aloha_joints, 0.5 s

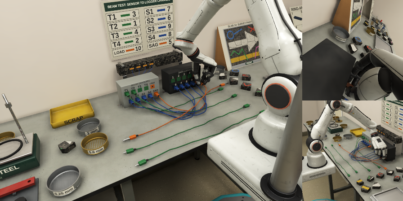R joints 0 27 106 -64 66 103, 612 -131 47, 4 0 -100, -1 -100 0, 9, tips 20 51 177, 33 81 178, 9 81 178, -14 61 79, -31 59 72. Torso joints 468. Base. Camera -234 552 539, 80 -34 -49, -44 -90 -9
[-0.004, 0.463, 1.853, -1.123, 1.145, 1.805, 0.06, 0.020, 0.051, 0.177, 0.033, 0.081, 0.178, 0.009, 0.081, 0.178, -0.014, 0.061, 0.079, -0.031, 0.059, 0.072, 0.468, 0.000, 0.000, 0.000]

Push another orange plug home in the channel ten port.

[-0.004, 0.475, 1.835, -1.121, 1.151, 1.797, 0.00, 0.025, 0.082, 0.164, 0.030, 0.066, 0.172, 0.008, 0.066, 0.171, -0.014, 0.062, 0.079, -0.030, 0.059, 0.073, 0.468, 0.000, 0.000, 0.000]
